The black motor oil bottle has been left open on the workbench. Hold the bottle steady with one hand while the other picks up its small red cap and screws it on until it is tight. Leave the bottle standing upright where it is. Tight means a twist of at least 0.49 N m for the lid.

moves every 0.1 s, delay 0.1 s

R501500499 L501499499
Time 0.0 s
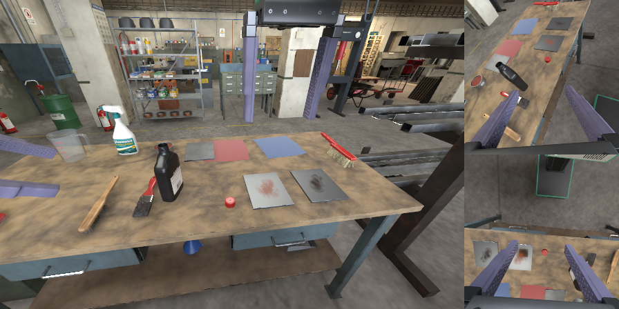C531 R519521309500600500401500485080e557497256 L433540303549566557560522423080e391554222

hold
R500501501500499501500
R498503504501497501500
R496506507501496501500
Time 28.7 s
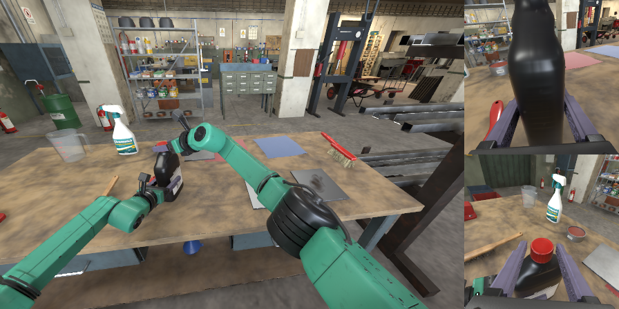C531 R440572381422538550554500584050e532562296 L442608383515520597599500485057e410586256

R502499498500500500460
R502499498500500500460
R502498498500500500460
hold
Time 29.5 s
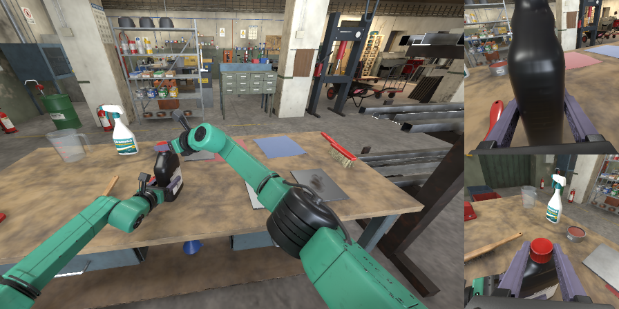C531 R440572381422538551555500584038e532562296 L442608383515521597599500485057e410586256

R502499499500517500500
R503499498500518500500
R503500498500518500500
R503500498500518500500
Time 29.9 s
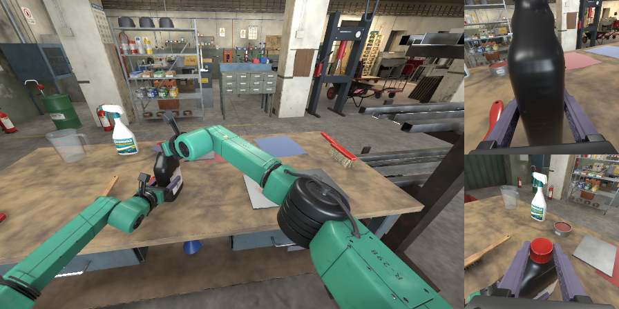C531 R440572382437538568574500568038e536557297 L442608383515520597599500485057e410586256

R503500499500518499500
R503500499500518499500
R504500499500519500500
R504500500500519500500
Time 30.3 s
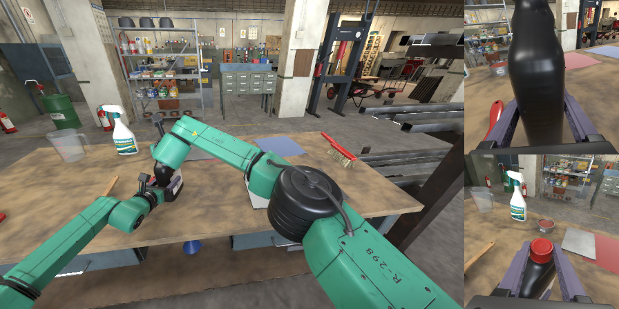C531 R441572382458537583589500545038e529549295 L442608383515520597599500485057e410586256

R504499499500515499500
R503499499500508500500
hold
hold
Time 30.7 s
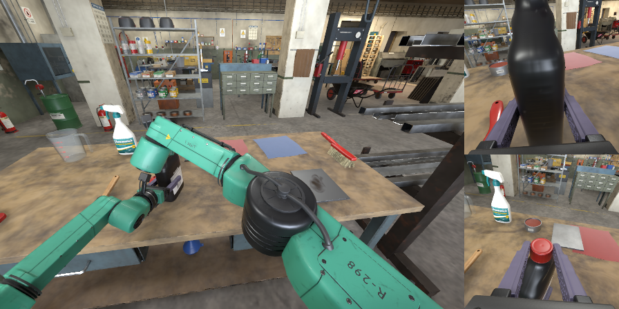C531 R442572383473538589596500528038e519548289 L442608383515520597599500485057e411586257

R503500498
hold
hold
R502499498500500499512
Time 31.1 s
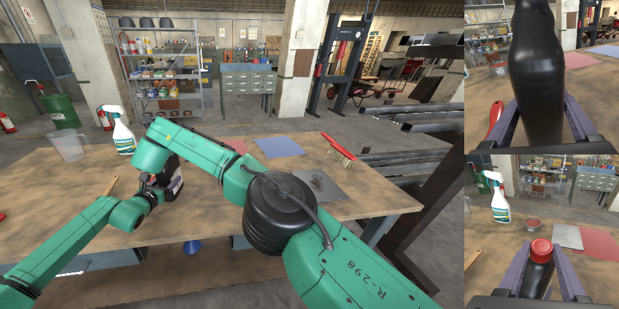C531 R442572382473537589596501529038e518548289 L442608383515520597599500485057e411586257

hold
hold
R502499498
R501499498500496500500
